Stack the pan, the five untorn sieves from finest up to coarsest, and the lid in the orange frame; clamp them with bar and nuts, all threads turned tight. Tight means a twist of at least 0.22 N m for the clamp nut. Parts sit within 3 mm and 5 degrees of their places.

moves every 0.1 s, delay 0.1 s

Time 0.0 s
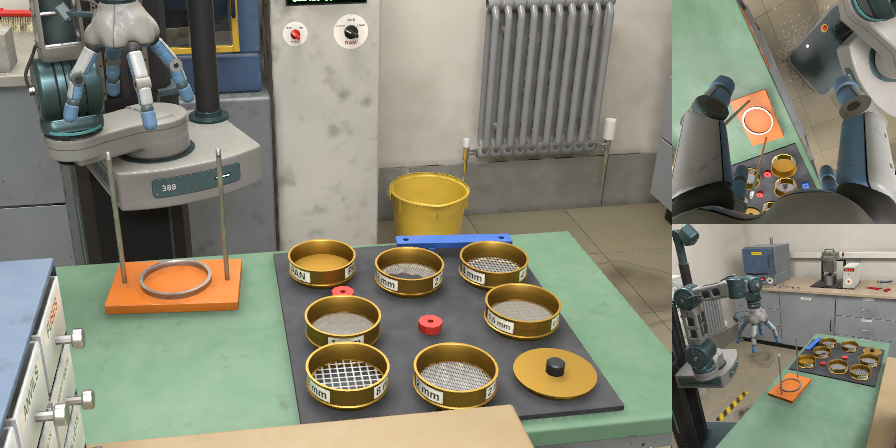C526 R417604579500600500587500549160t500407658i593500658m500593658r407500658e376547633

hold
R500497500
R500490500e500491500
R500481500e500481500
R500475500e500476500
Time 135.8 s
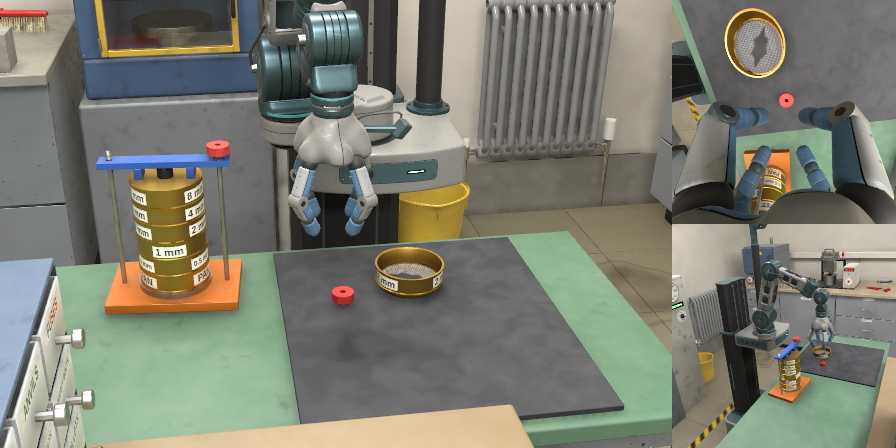C526 R497636537499600501437500423059t500461657i539500657m500539657r461500657e482536600

R507538499499473499500e503510481
R503529500499488500500
R500518500
R500508500
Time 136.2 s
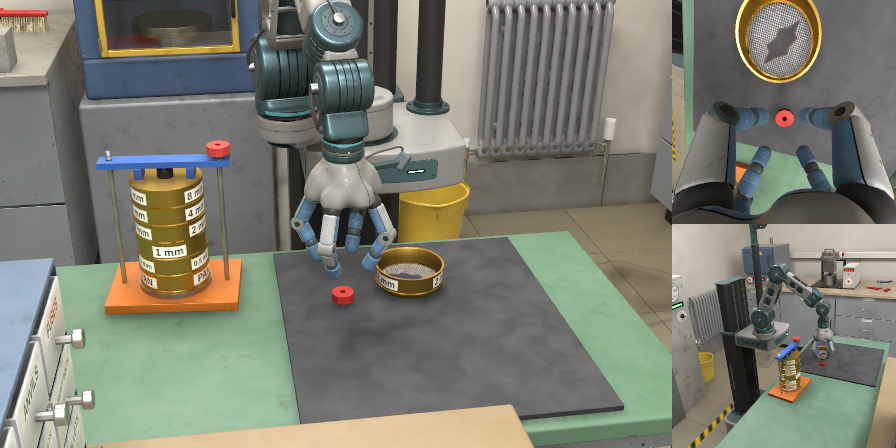C526 R500651537500600500466500406059t500461657i539500657m500539657r461500657e485540590

R499502500
R499500500
hold
R500501500t500504500i495500500m500496500r504500500
R500508500
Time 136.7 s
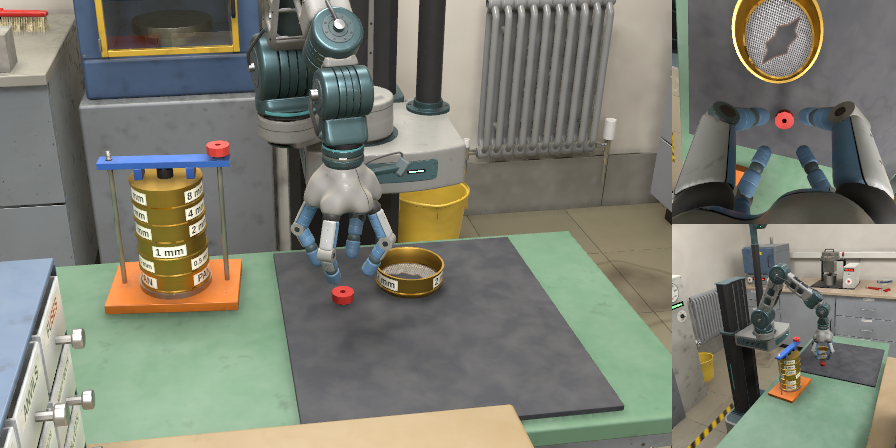C526 R500651536500600500465500406059t500461657i539500657m500539657r461500657e484540590

R500516500t500504500i495500500m500496500r504500500
R500522499t500504500i495500500m500496500r504500500
R500524499t500504500i495500500m500496500r504500500
R499522500t500504500i495500500m500496500r504500500
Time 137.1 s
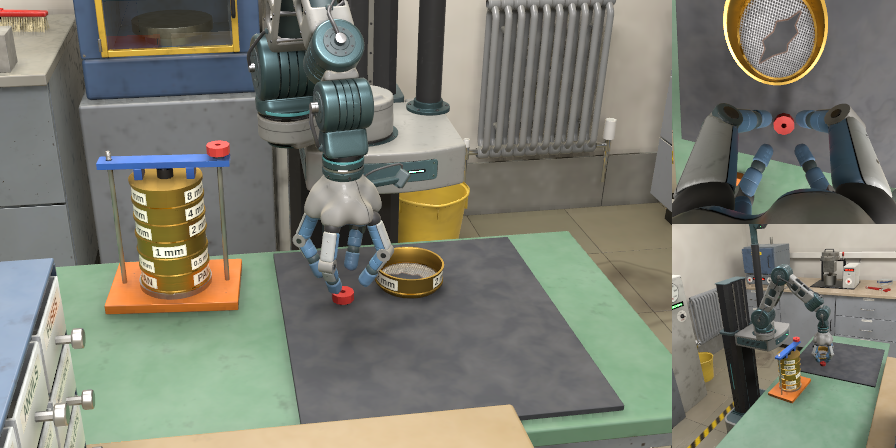C526 R500657536500600500465500406049t500466657i533500657m500534657r465500657e485542587

R500517500t500504500i495500500m500496500r504500500
R500509500t500504500i495500500m500496500r504500500
Rt500504500i495500500m500496500r504500500
Rt500504500i495500500m500496500r504500500
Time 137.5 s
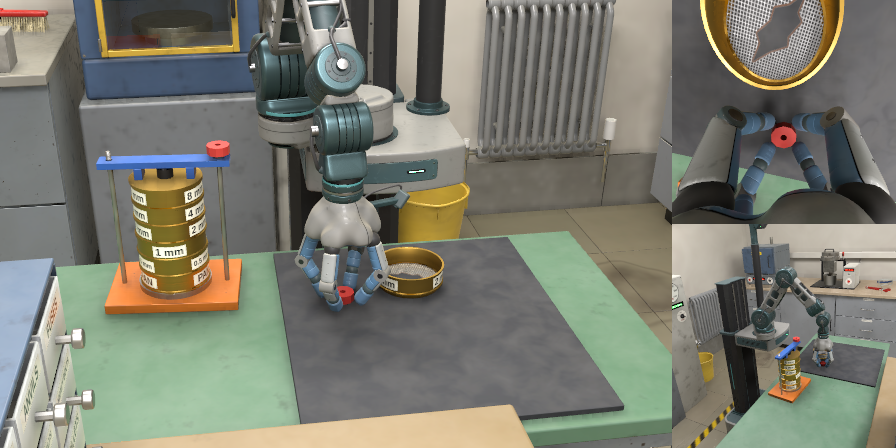C526 R500664536500600500465500406038t500472657i527500657m500529657r471500657e487545582

Rt500504500i495500500m500496500r504500500
Rt500504500i495500500m500496500r504500500
Rt500502500i500500499m500496500r499500500
Rt500501500i498500499m500499500r501500500
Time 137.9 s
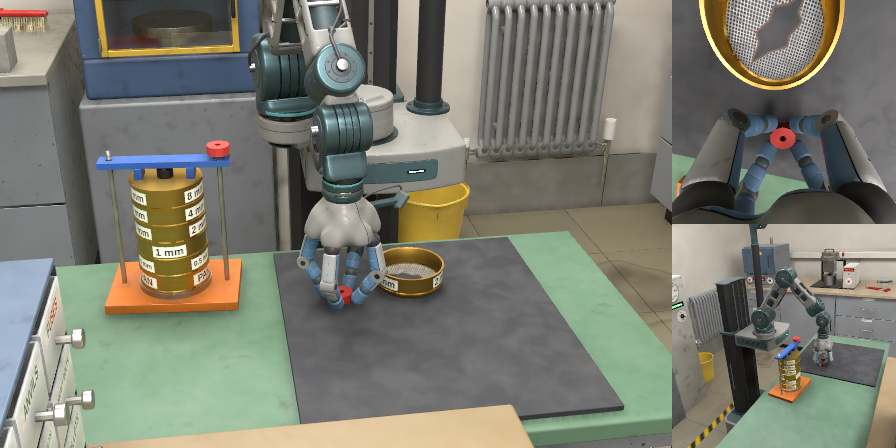C526 R500664536500600500465500406030t500475658i523500658m500525658r474500658e487545582

Rt500506497i489500495m500491496r510500496
Rt500512494i481500491m500483491r519500491
Rt500515493i477500488m500478488r523500488
Rm500479489
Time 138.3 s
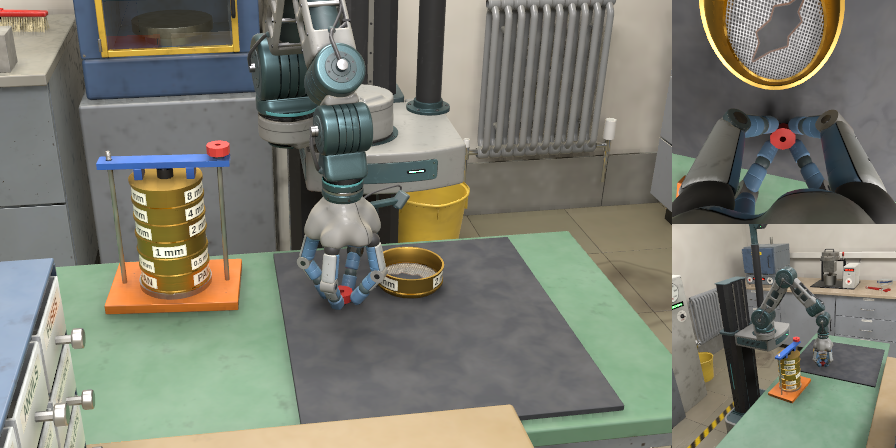C526 R499664536500600500465500406027t500477657i522500657m500523657r475500657e487545582

Rt500513494
Rr522500490
hold
hold
R500489500
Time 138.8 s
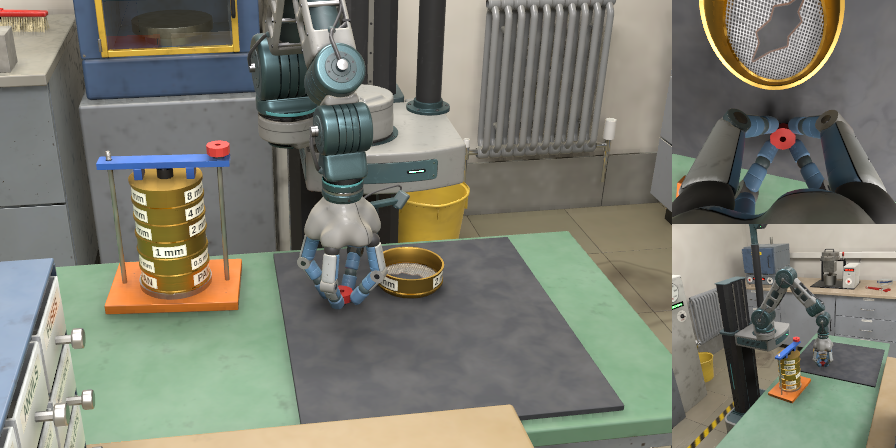C526 R499664536500600500465500406027t500477657i521500657m500523657r475500657e487545582

R500476500500499500500
R498464500500496500500
R496457501500490500500
R492451501500479500500
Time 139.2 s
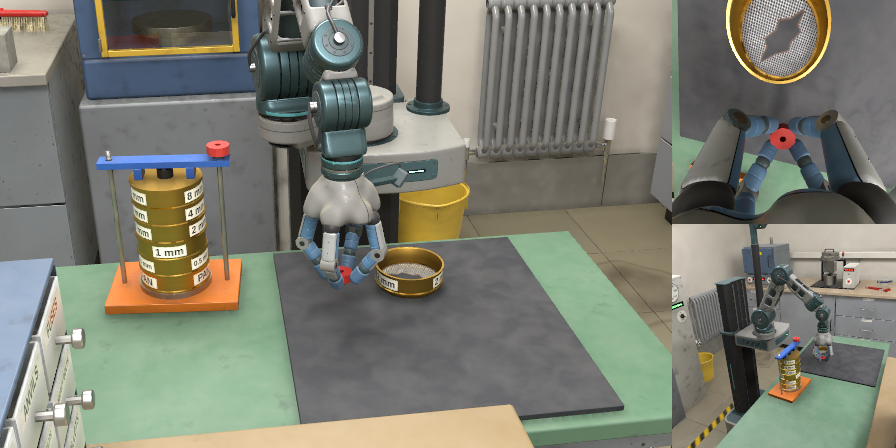C526 R499653536500600500469500405027t500477657i521500657m500523657r475500657e485542587

R488447502500469500500
R484446502501463500500
R481447503501462500500
R480447503501462501500
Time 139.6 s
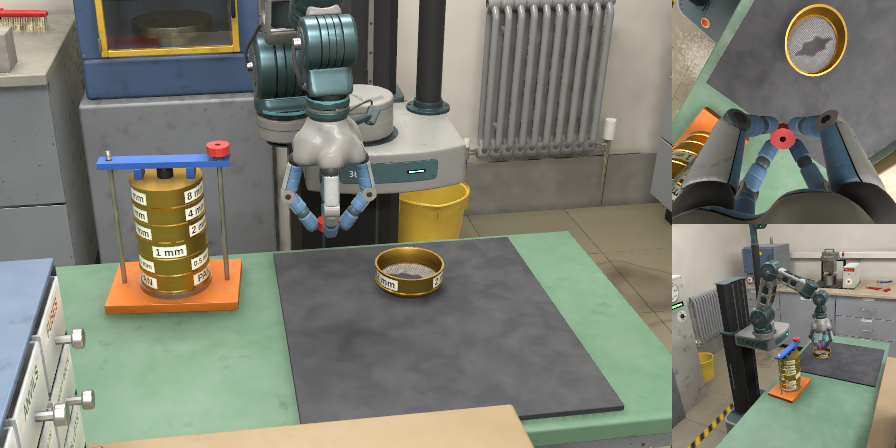C526 R493629537501600499519499402027t500477657i521500657m500523657r475500657e479536603

R478448504501462501500
R474451504501462501500
R467455504500462500500
R461461505500462500500
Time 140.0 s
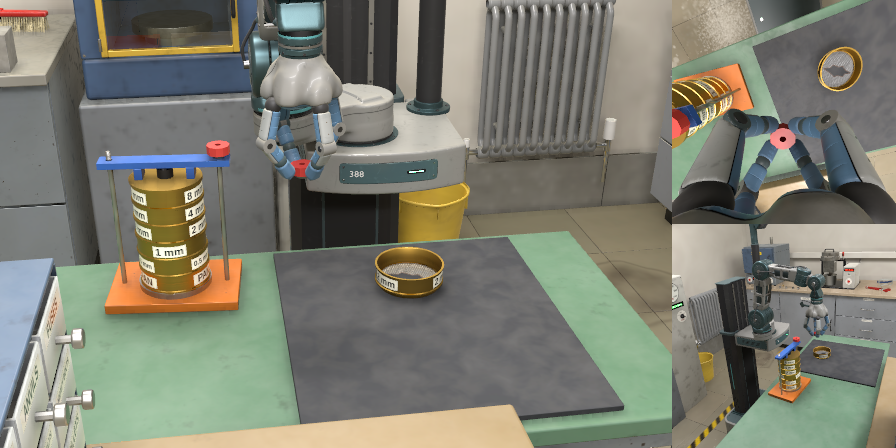C526 R482608539500600499567499426027t500477657i521500657m500523657r475500657e475535611

R455467506501462501500
R450475507501462501500
R447482508501462500500e483503504
R445489508500462500500
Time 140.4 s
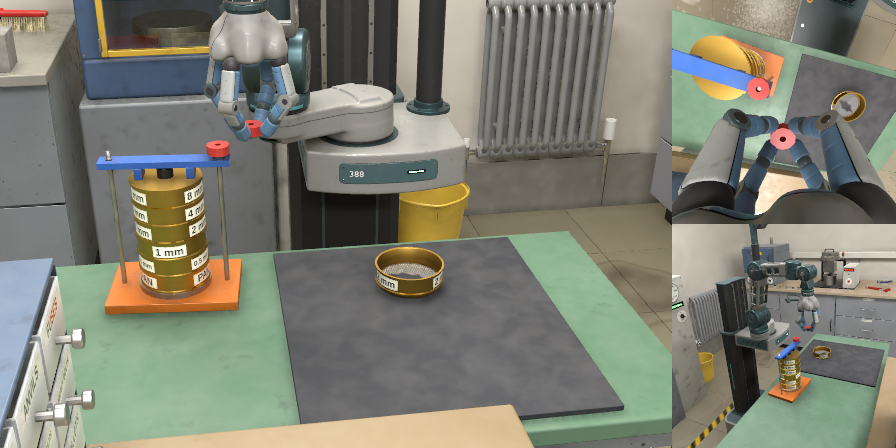C526 R462597542500600500596500472027t500477657i521500657m500523657r475500657e469535614

R444495508500462500500
R444498508500463501500
R444499508499463501500e474510501
R445499509499463501500e473511500
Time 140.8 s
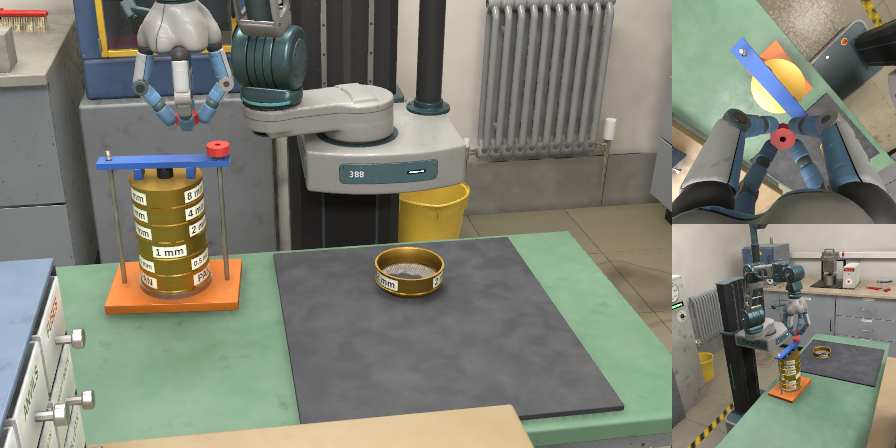C526 R439596545500600500597499526027t500477657i521500657m500523657r475500657e460538614

R446500508500464501500e478508495
R451501506500469500500e482506491
R460503505500477500500
R470505504499487500500
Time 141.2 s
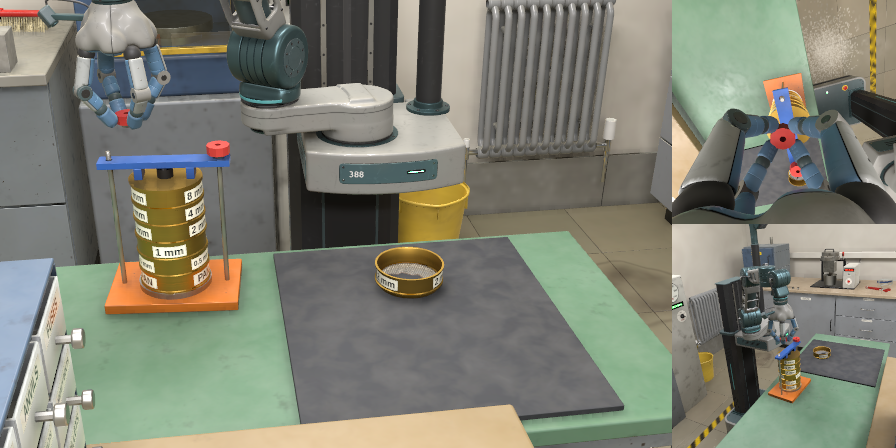C526 R421597548500600500578499562027t500477657i521500657m500523657r475500657e454540612

R481508503
R491505501
R497501500
hold
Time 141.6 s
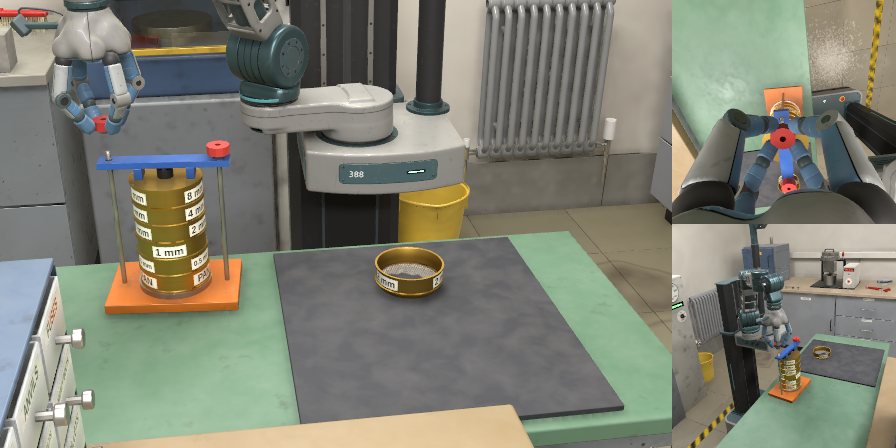C526 R414600549501600500574500568027t500477657i521500657m500523657r475500657e449542611

R501500499500500501500
Ri479499489r522499488
hold
hold
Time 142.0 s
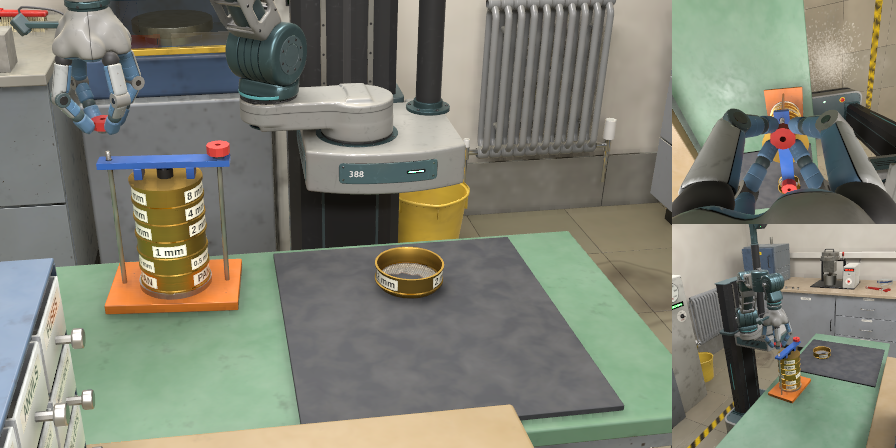C526 R414599549500600500574500568027t500477657i521500657m500523657r475500657e447544611

R501507499
R500514500
R500516500
R501514499
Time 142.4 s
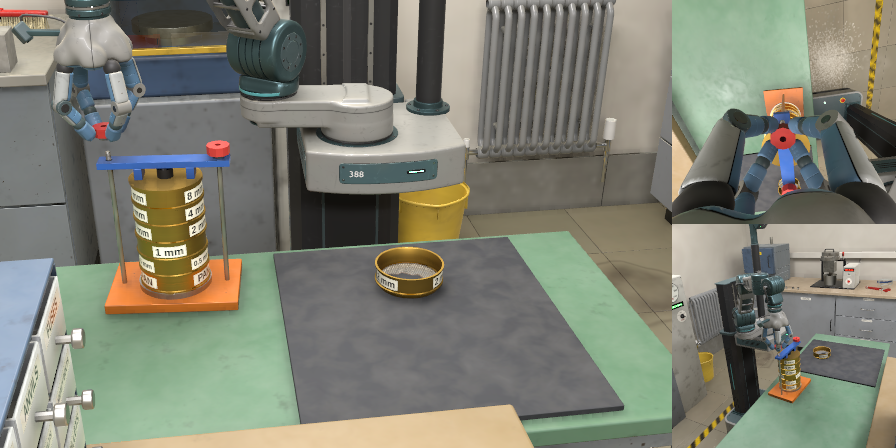C526 R414603549500600500574500567027t500477657i521500657m500523657r476500657e445547612

R501508499
hold
hold
R501500500
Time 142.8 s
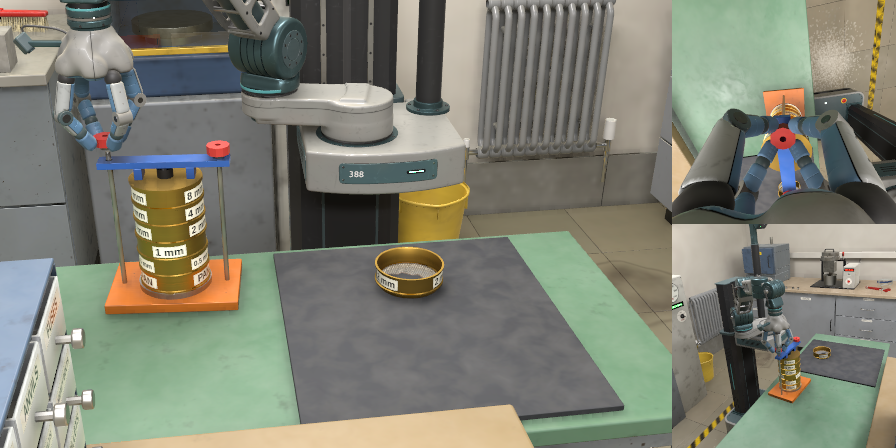C526 R414606549500600500574500568027t500477657i521500657m500523657r476500657e444550613

hold
R500501500
R500504500
R501505500
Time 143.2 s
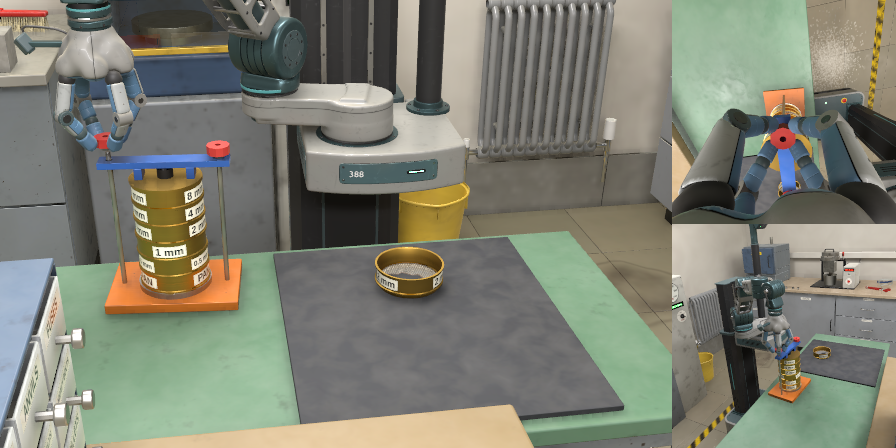C526 R414606549500600500574500568027t500477657i521500657m500523657r476500657e444550613

R500505500
R500505500
R500506500
R500504500
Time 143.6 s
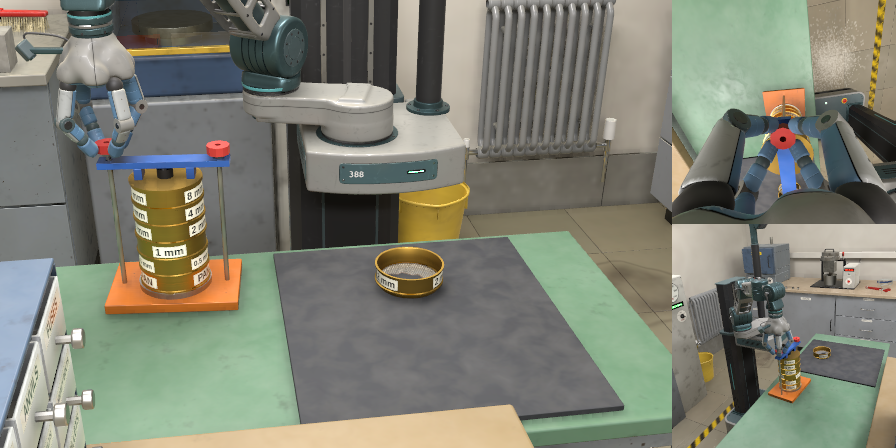C526 R414608549500600500574500568027t500477657i521500657m500523657r476500657e443552613

hold
R500501500
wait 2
R500501500500508500500
R500501500500518500500
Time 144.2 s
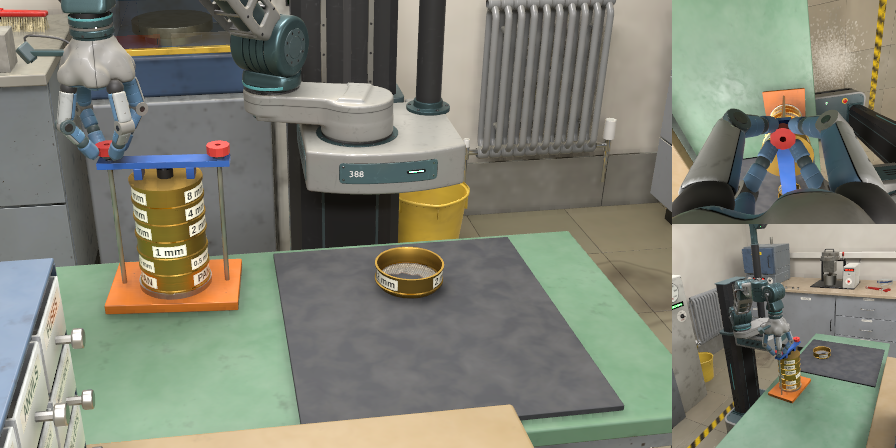C526 R414609549500600500574500568027t500477657i521500657m500523657r476500657e443553613

R500501500500535499500
R500501500500549499500
R500501500500557500500e505502501
R501501500501559500500
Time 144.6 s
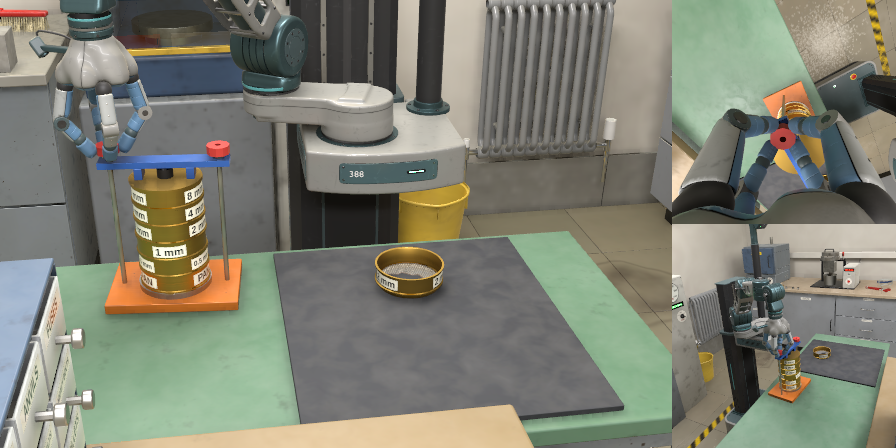C526 R414609549500600500596500529027t500477656i521500657m500523657r475500657e445551614

R500501500501559500500e502505498
R500501499500559500500
R500500500500559500500i479499489r522499489
R500500500500558500500
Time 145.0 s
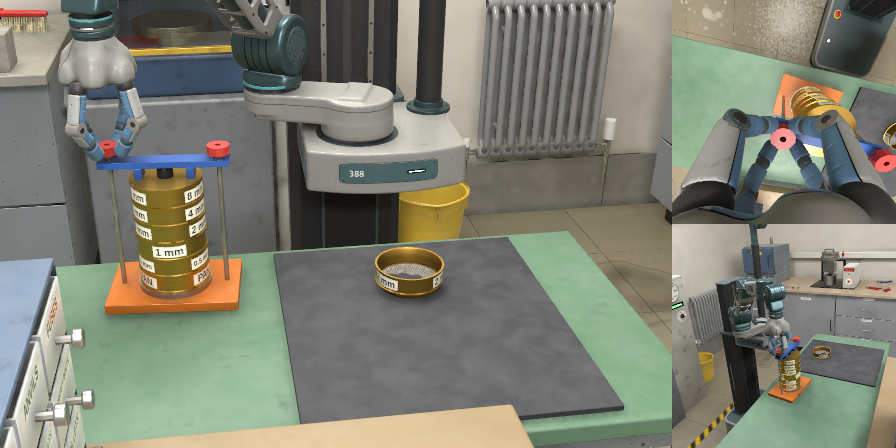C526 R415609549500600500585500448027t500477656i521500657m500523657r475500656e446552613

R500501499500558500500e503487499
R500501500500558500500
R500500500500558500500e500492500
R499500500500558500500i479499489r522499489e500497499
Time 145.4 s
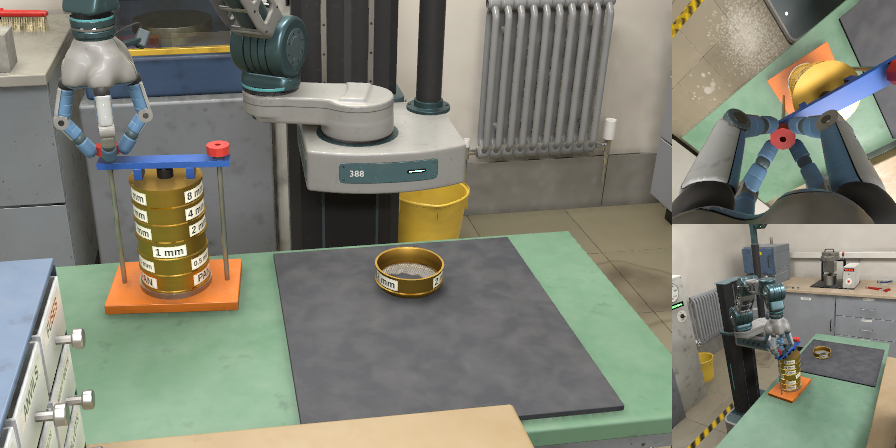C526 R415609549500600500518500402027t500477656i521500657m500523657r476500656e448550613

R499500500500558500500i479499489r522499489
R499500500500558500500i479499489r522499489e500499500
R499500500499558500500i479499489r522499489e500497500
R499500500499558500500i479499489r522499489
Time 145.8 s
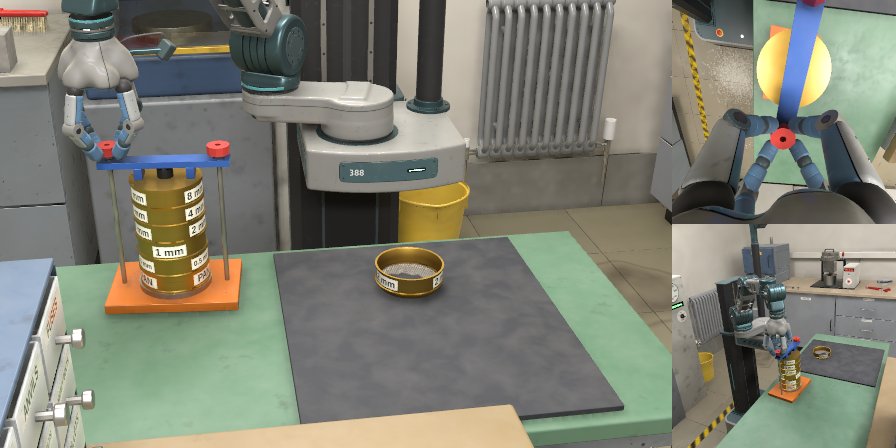C526 R415609548500600501439500421027t500477656i521500657m500523657r476500657e448549612

R499500500500558500500i479499489r522499489
R499500501500558499500i479499489r522499489
R499500501500558500500i479499489r522499489
R499500501499558500500i479499489r522499489
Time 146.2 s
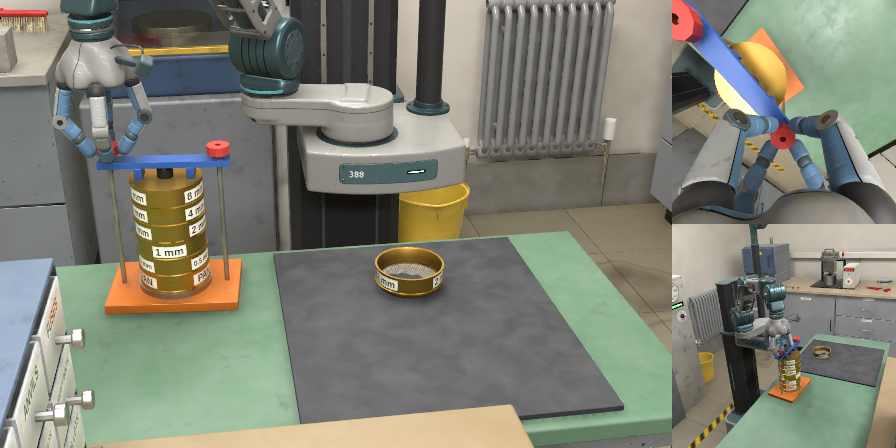C526 R414609548500600500400500493027t500477656i521500657m500523657r475500657e448549612

R499500501500558500500i479499489r522499489e499500501
R499500501500558500500i479499489r522499489
R500500501500558500500i479499489r522499489e501497501
R500500502499558500500i479499489r522499489
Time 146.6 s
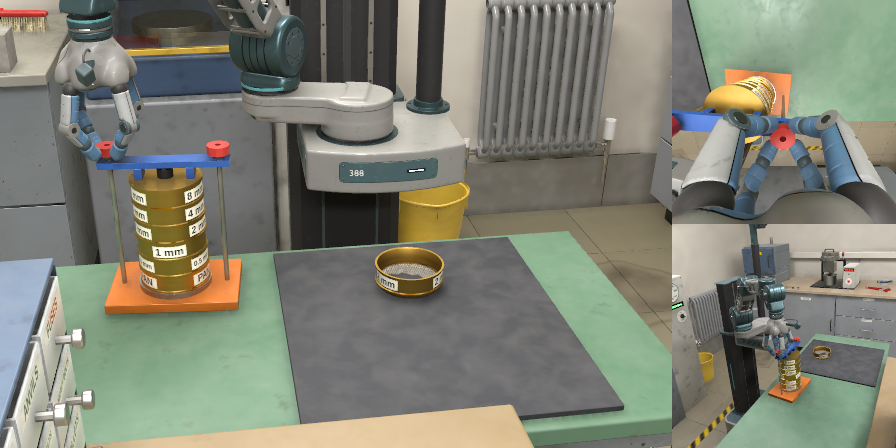C526 R414609548500600501435499576027t500477656i521500657m500523657r475500657e447549612

R499500501500558500500i479499489r522499489e498510500
R500500501500558500500i479499489r522499489
R500500501500558500500i479498489r522499489e507510489
R500500501500555500500i479498489r522498489
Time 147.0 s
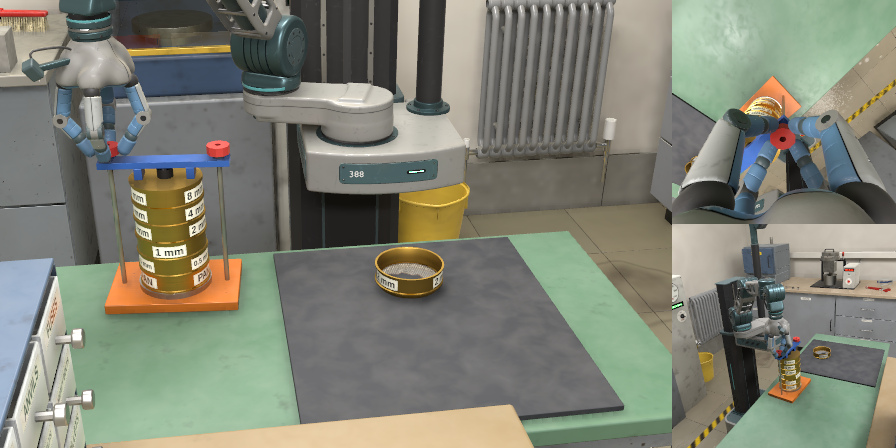C526 R414609549500600500503500600027t500477656i521500657m500523657r475500657e447552612

R500500501500535500500i479498489r522498489
R500500500500513501500i479498489r522498489
R500500500500502501500i479498490r522498489
Ri479498489r522498489
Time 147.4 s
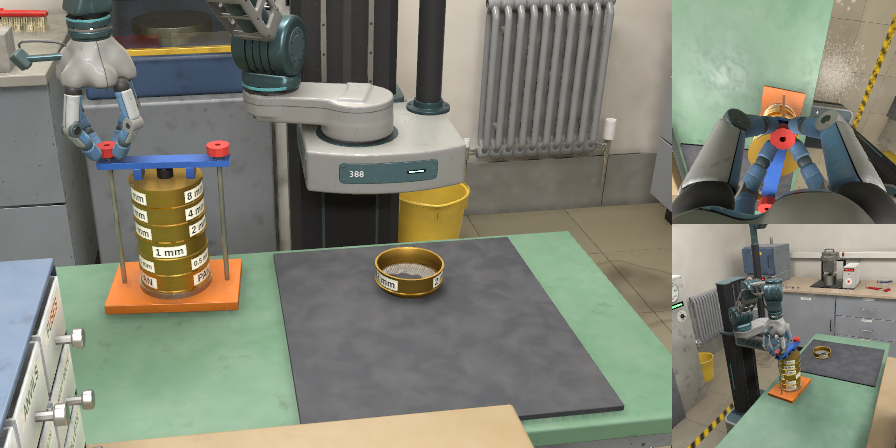C526 R414609549500600500553500585027t500477656i521500657m500523657r475500657e449554608

Ri479498489r522498489
R500500500500499500500t500507497i489499495m500489495r512499495
R501500500500497500500t500499500i500500499m500499500r499500500
R501500499500492500500t500498500i502500500m500502500r498500500
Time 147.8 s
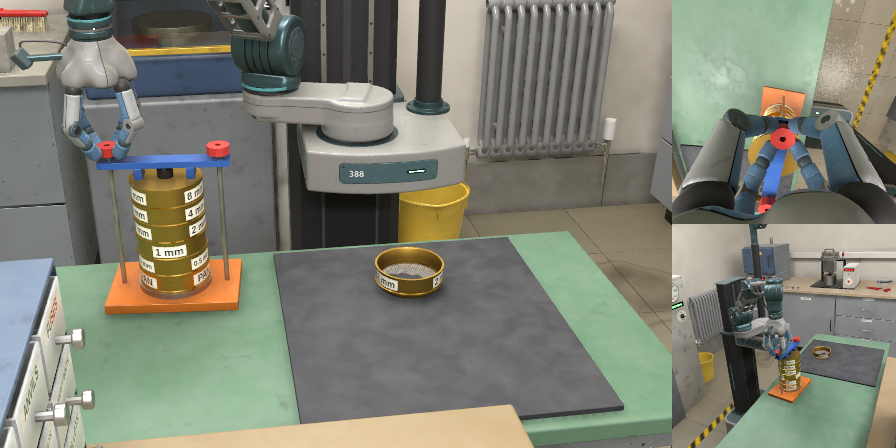C526 R414609549500600500552500585028t500477657i522500657m500523657r475500657e449553608

R501500499500486500500t500497500i503500500m500503500r497500500
R501500499500474500500
R501500500500458500500r499500500
R500500500500446500500
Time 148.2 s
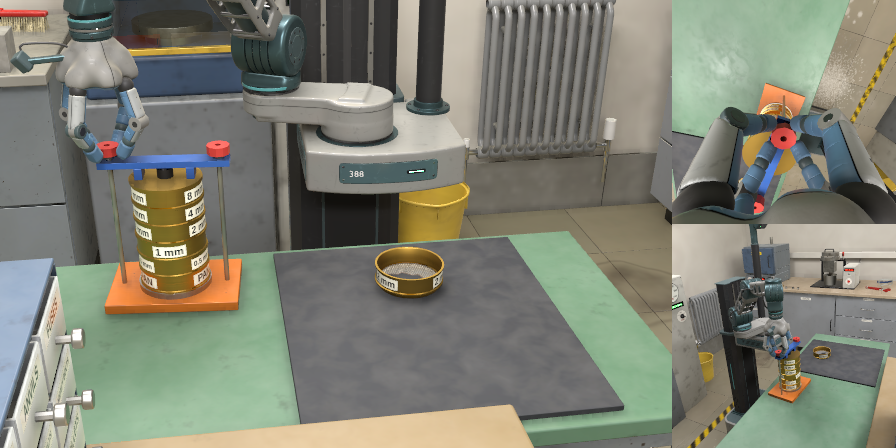C526 R414609549500600500526500597034t500473657i525500657m500526657r472500657e449553610

R500499500500442500500r501500500
R499499500500443500500
R500499500500443500500i502500500m500501500
R500498499500443500500
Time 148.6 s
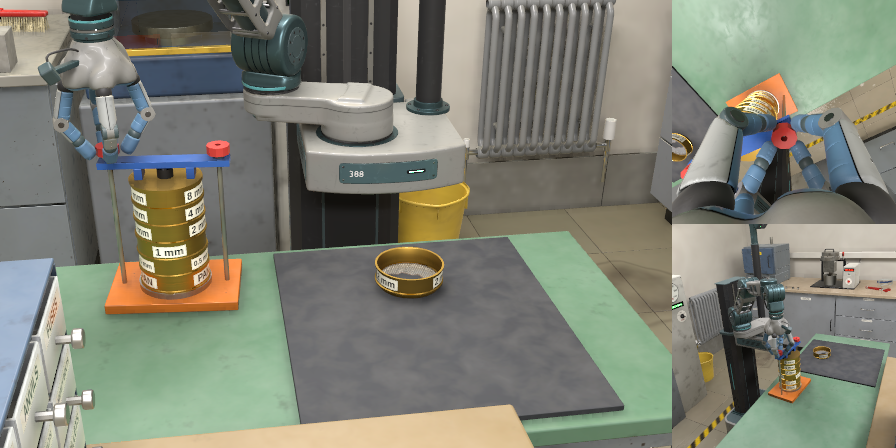C526 R414610549500600500455500589034t500473657i526500657m500527657r472500657e448552612

R500499499500443500500i502500500e501490500
R499500500500443500500t500499500r499500500
R500500500500442500500i501500500m500501500
R499500501500442500500t500498501i501500500
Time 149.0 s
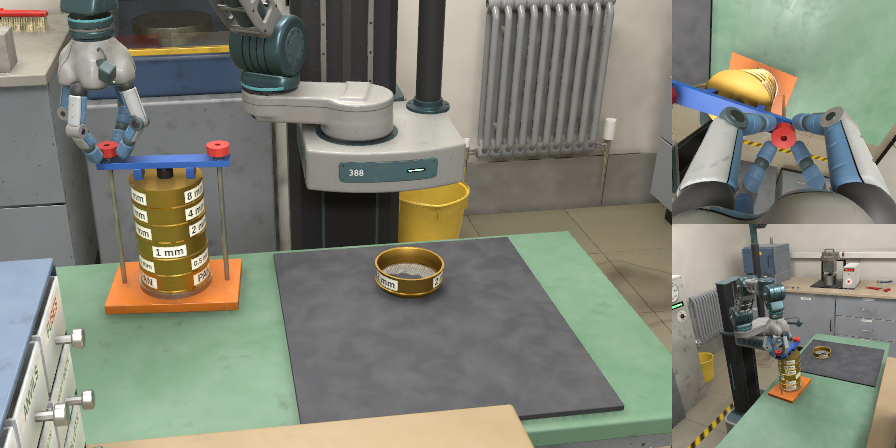C526 R414609548500600500404500528035t500473657i528500657m500527657r473500657e447549612

R499500501500443500500r499500501e500502500
R501500500500443500500m500501500
R501499499500442500500e495511501
R500499500500442500500
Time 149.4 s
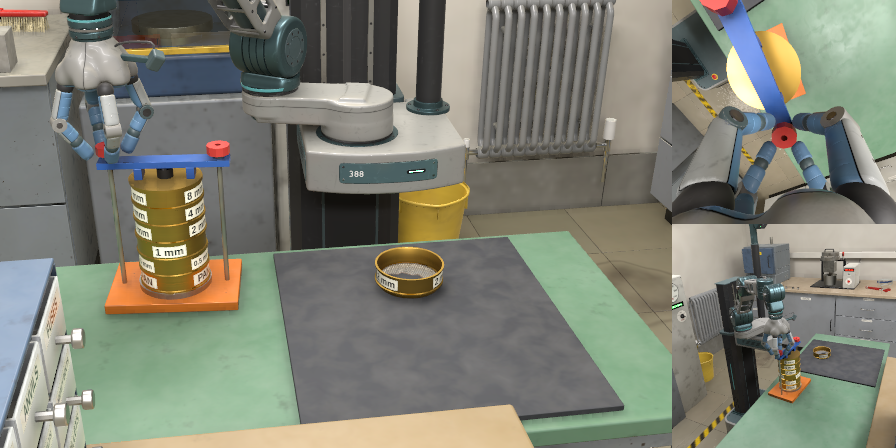C526 R414609549500600500415500448038t500471658i529500657m500528657r471500658e447550613

R500501501500443500500
R501502500500443500500
R500501500500443500500
R499500501500443500500
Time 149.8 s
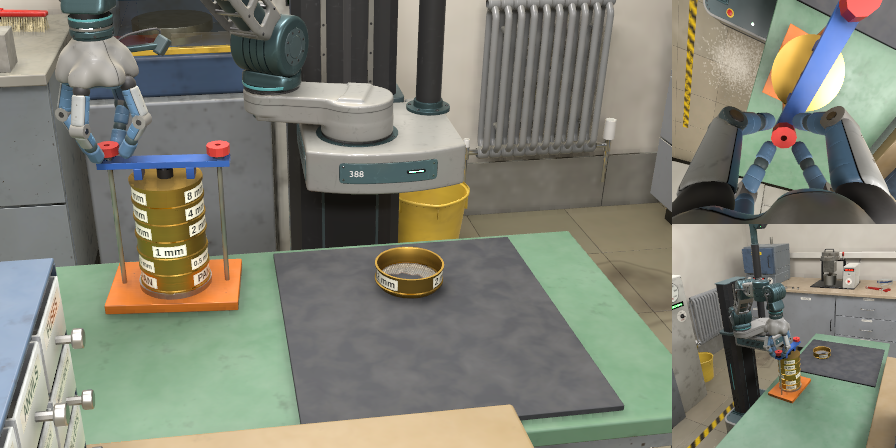C526 R414609548500600500482500402039t500471658i529500657m500529657r471500658e444553613

R500500500500442500500
R501500500500442500500
R501500500500443500500
R500501500501443500500
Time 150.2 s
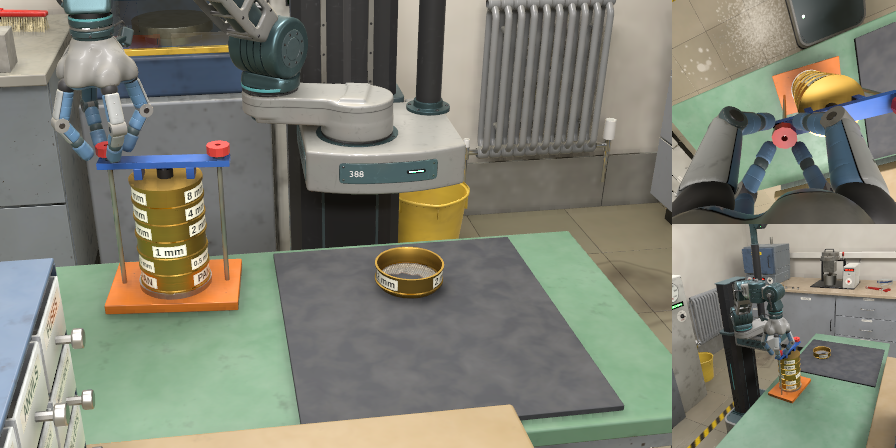C526 R414609549500600499561500421039t500471658i529500657m500529657r471500658e440553611

R500501500501443500500
R500500500501443500500
R500500500500443500500
R501500500500443500500e498499495
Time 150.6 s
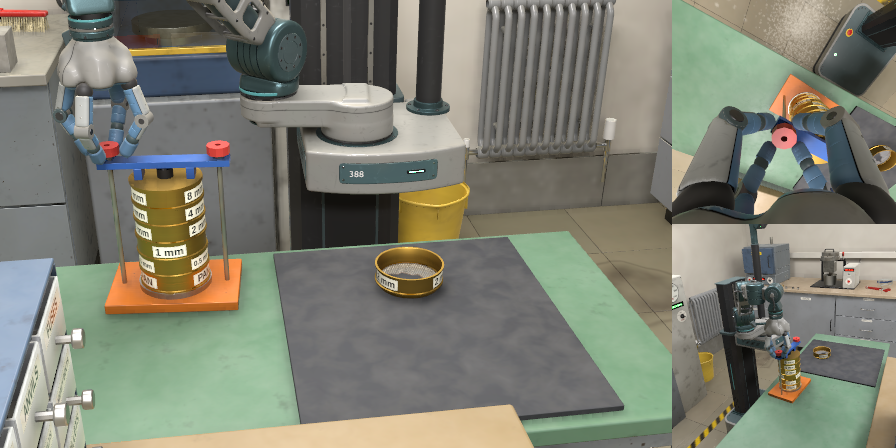C526 R414609549500600500600500491039t500471658i529500657m500529657r471500658e438553607

R500500500500443500500e500499500
R500499501501455500500
R500500500500477500500
hold
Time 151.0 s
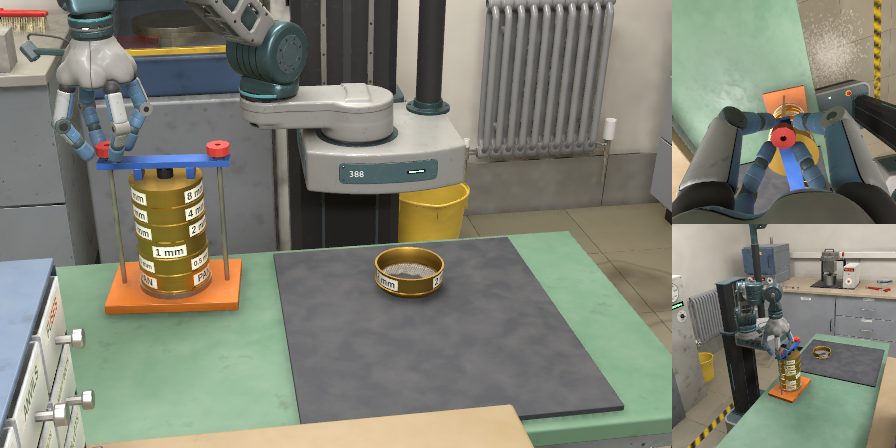C526 R414609549500600500578500563039t500471658i529500657m500529657r471500658e437553606

R500500500500500500500
hold
hold
R500500500500502500500t500506500i495500500m500496501r506500500
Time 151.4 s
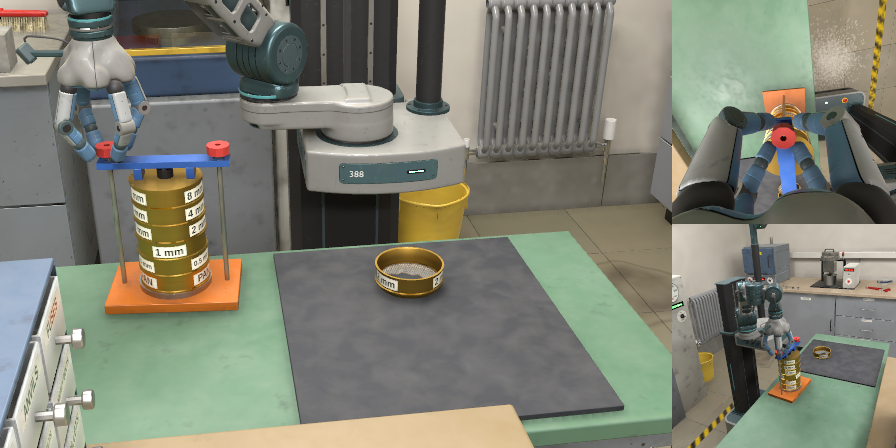C526 R414609549500600500574500568039t500471658i529500657m500529657r471500658e437553606

R500500501500505500500
R500500501500509500500t500506500i495500500m500496500r506500500
R500500500500513500500t500501500i495500500m500494500r501500500
R500500501500522500500t500500499i499500500m500494500r501500499
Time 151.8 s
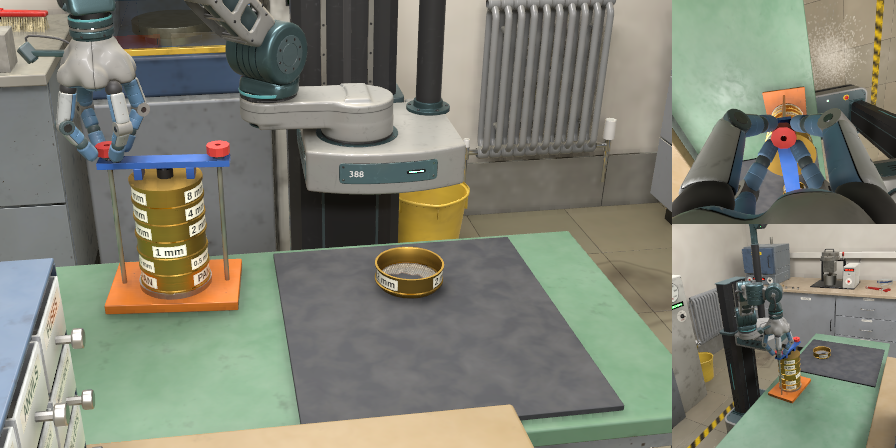C526 R414609549500600500580500561031t500475658i525500658m500525658r475500658e437553606

R500500501500531500500t500506498i494500498m500494498r508500497
R500500500500544500500t500513495i485500493m500486493r518500492
R500500500500554500500t500519491i476500487m500477487r527500486e507500511
R500500500500559500500t500519490i475500486m500475485r528500485
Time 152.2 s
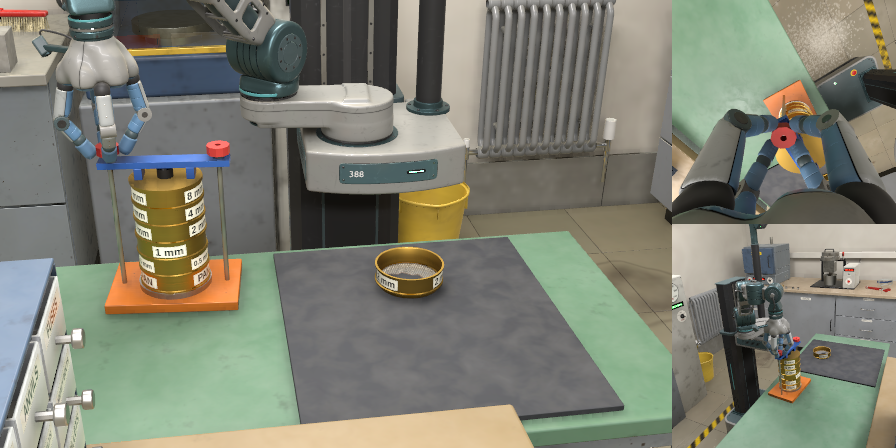C526 R414609549500600500597500523029t500476658i523500658m500524658r476500658e438553608

R500500501500559500500t500518491m500475486
R500499500500559500500
R500499500500560500500
R500499501500560500500
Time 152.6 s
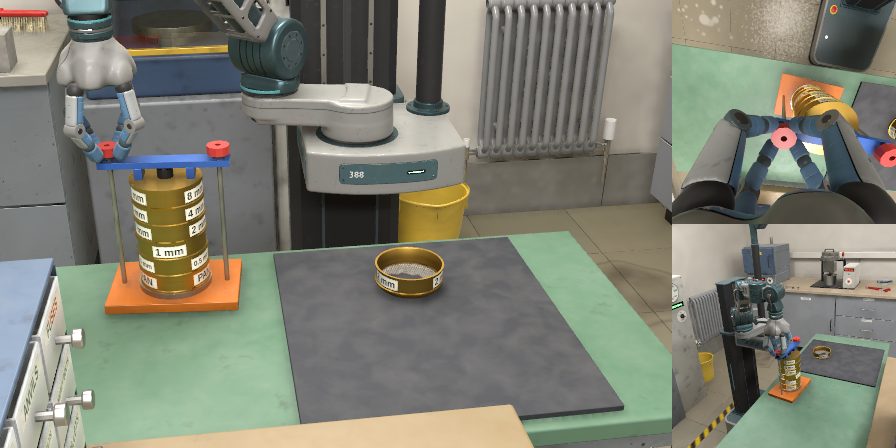C526 R414609549500600500581500442027t500477657i523500657m500523657r477500658e441553612

R500499501500560500500
R500499500500560500500
R500499500500560501500
R500499501500559501500
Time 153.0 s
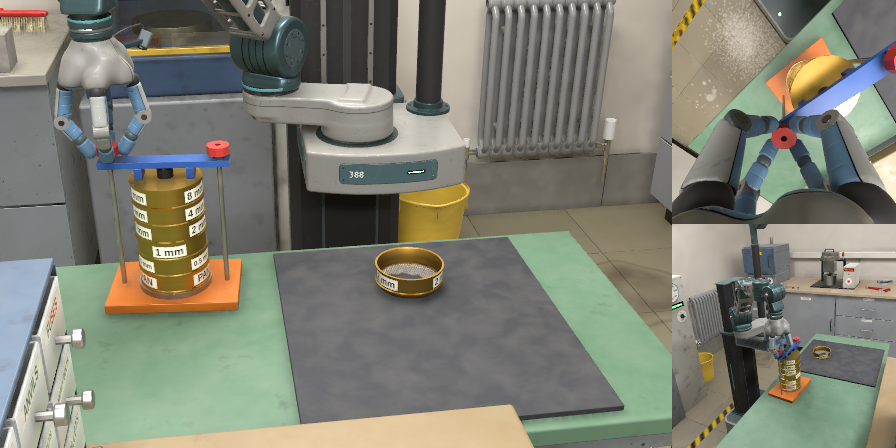C526 R414610549500600500497500400027t500477657i523500657m500523657r477500658e445553613

R500499501500559500500
R500499500500560500500
R500499501500560500500e503489499
R500500501500559500500e501486502
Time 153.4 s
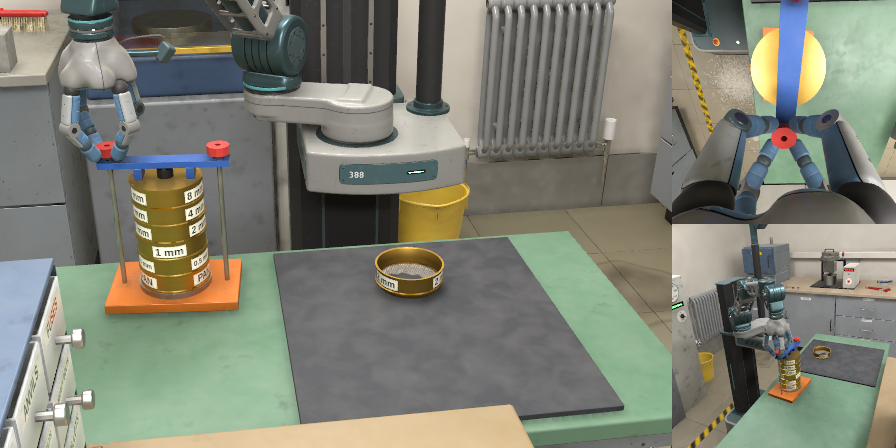C526 R414610549500600500430500429027t500477657i523500657m500523657r477500658e447553612

R500500501500560500500
R500499501500560500500e500497500
R500499501500560500500
R500500501499560500500e500497501
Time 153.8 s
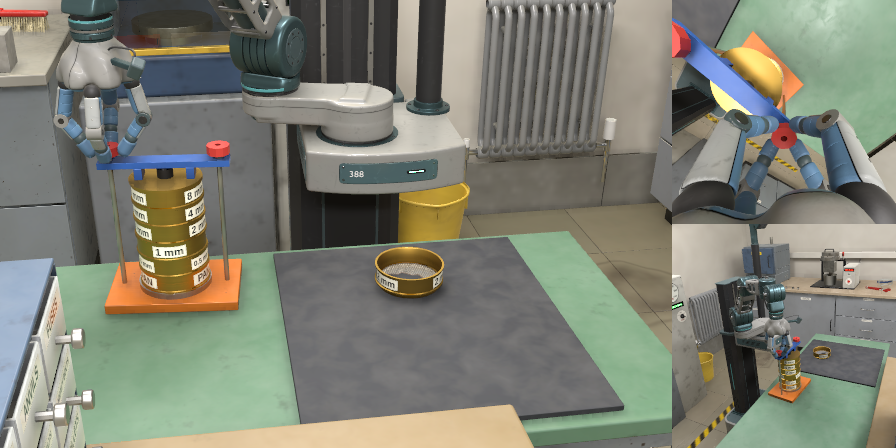C526 R414610549500600500400500508027t500477657i523500657m500523657r477500658e448550612

R500499501499560500500
R500499501500559500500
R500499501500559500500e500498499
R500500501500560500500e498506500
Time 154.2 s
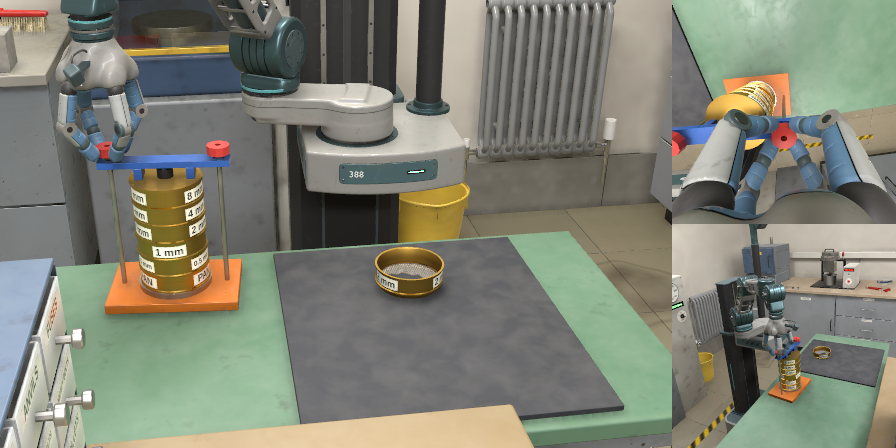C526 R414610549500600501450500586027t500477657i523500657m500523657r477500658e448549612

R499500501499560500500e500514497
R499499501499560500500
R500500501500556500500e509503483
R500500501500536500500
